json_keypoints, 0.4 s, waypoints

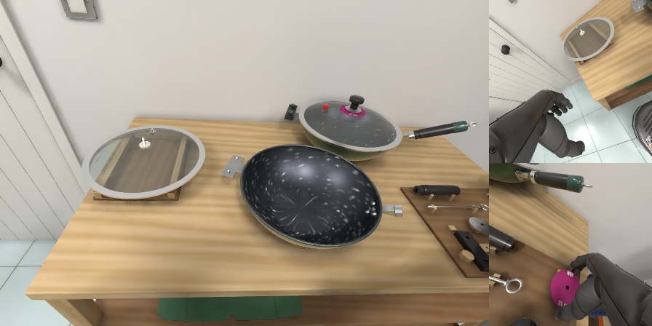R 147 -895 25, 0 0 -100, 79 -61 0, 72, tips 15 0 125, 24 88 126, 6 87 125, -10 40 66, -21 39 60. L 421 238 203, -25 9 -97, -91 33 26, 67, tips 15 -6 124, 21 -88 126, 4 -87 125, -12 -88 122, -27 -87 110. Base. Head -30 33. Camera 134 -47 461, 65 -42 -64, -50 -87 6
{"right": {"points": [147.0, -895.3, 144.6, 110.6, -867.3, 24.5, 183.7, -923.4, 24.6], "thumb": [15.2, 0.3, 124.7], "index": [23.6, 87.7, 125.6], "middle": [6.3, 87.2, 125.5], "ring": [-9.8, 40.1, 66.1], "little": [-21.5, 39.0, 59.9]}, "left": {"points": [450.5, 227.2, 318.3, 381.6, 252.2, 213.9, 460.3, 223.6, 191.2], "thumb": [14.5, -5.9, 124.4], "index": [21.2, -87.8, 125.6], "middle": [4.1, -87.3, 125.2], "ring": [-12.1, -87.5, 122.0], "little": [-27.0, -86.9, 109.8]}, "base": [0.0, 0.0, 0.000], "head": [-0.524, 0.577]}

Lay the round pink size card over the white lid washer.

{"right": {"points": [146.9, -895.3, 144.6, 110.1, -867.0, 24.6, 184.0, -923.7, 24.7], "thumb": [14.9, -0.4, 125.2], "index": [23.6, 86.2, 125.1], "middle": [6.3, 86.8, 125.4], "ring": [-9.8, 40.1, 65.5], "little": [-21.3, 39.1, 60.0]}, "left": {"points": [450.6, 227.5, 318.3, 381.6, 252.4, 213.9, 460.1, 223.8, 191.1], "thumb": [14.7, -6.4, 124.4], "index": [21.1, -88.4, 125.5], "middle": [4.2, -87.8, 125.2], "little": [-27.6, -90.2, 108.3]}}
